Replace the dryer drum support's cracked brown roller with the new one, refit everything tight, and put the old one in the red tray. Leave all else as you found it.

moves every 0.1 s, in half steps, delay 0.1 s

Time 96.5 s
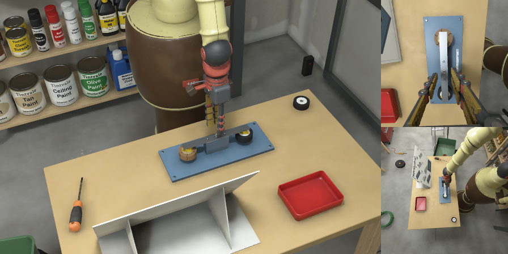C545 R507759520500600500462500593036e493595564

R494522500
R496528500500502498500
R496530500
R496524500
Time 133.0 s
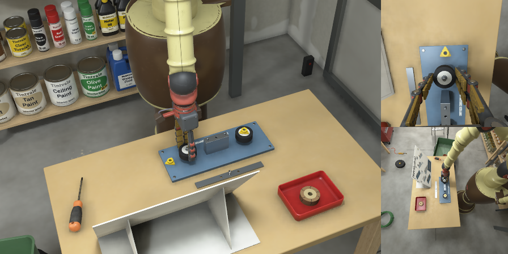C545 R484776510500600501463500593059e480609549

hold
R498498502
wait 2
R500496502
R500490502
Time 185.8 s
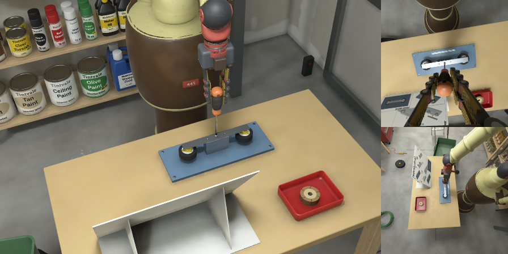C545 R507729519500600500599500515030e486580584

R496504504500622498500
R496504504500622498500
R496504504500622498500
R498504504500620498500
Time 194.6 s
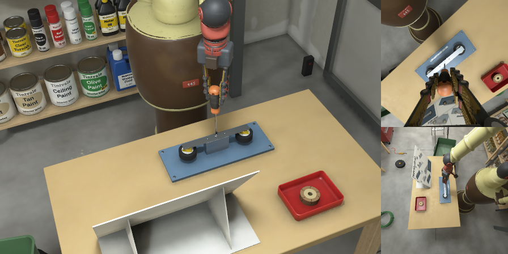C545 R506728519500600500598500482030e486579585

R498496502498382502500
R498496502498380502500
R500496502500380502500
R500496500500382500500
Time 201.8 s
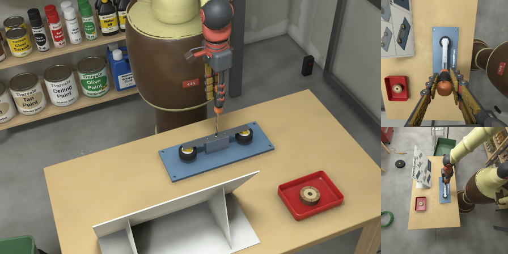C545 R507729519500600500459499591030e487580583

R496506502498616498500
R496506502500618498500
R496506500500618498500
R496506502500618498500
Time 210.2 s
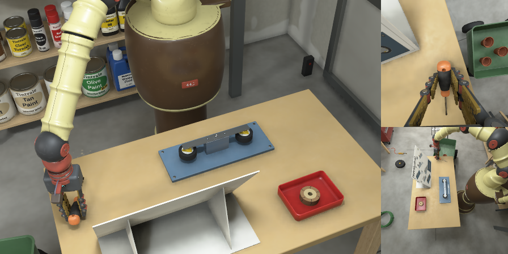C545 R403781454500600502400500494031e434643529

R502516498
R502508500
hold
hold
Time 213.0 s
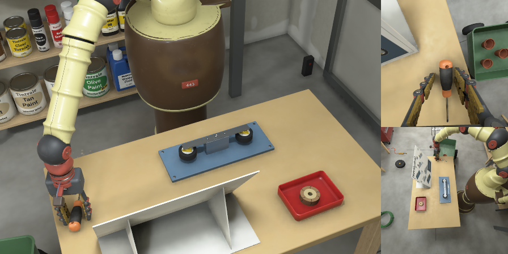C545 R403783454500600499400500494052e434645528

R502426504500500500540
R500408504500500500540
R500402504500500500540
R500402502500500500540
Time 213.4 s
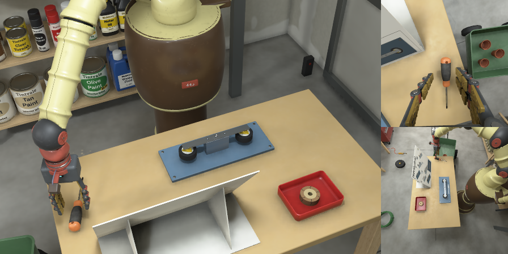C545 R403769454500600499400500493063e435635531

R502414502502500500540
R502436504502500500540
R502458502502500498539
R502478504
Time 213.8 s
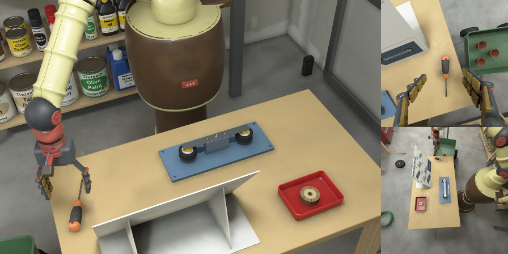C545 R403754454500600499400500493098e437625535

R500488502500500500500
hold
hold
hold
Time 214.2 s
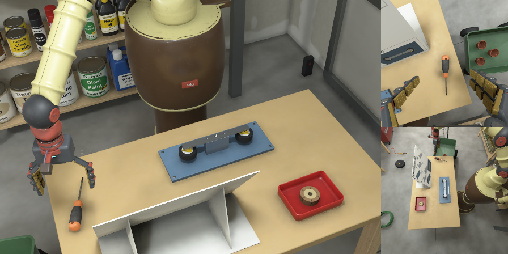C545 R403752454500600500400500493124e437623536

hold
hold
hold
hold
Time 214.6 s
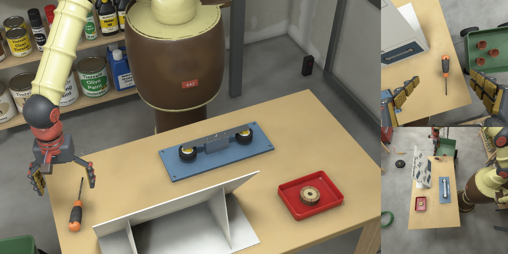C545 R403752454500600500400500493124e437623536

hold
hold
hold
hold
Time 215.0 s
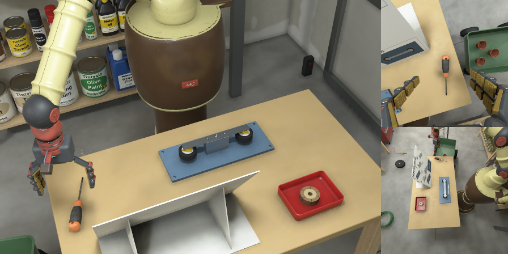C545 R403752454500600500400500493124e437623536

done
